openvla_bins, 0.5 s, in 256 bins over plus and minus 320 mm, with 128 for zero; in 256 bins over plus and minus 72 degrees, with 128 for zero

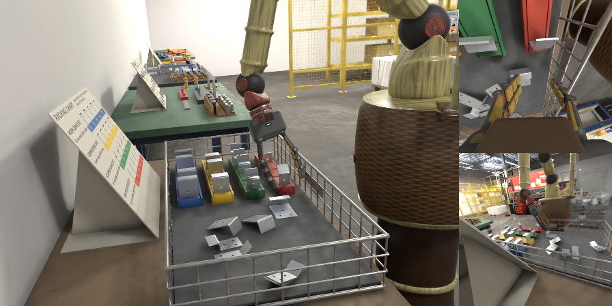R 156 66 1062, 35 93 -9, 93 -34 10, 70. Base. Camera 500, -6 -95 -31

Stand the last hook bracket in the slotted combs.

119 129 126 103 130 147 136 128 128 128
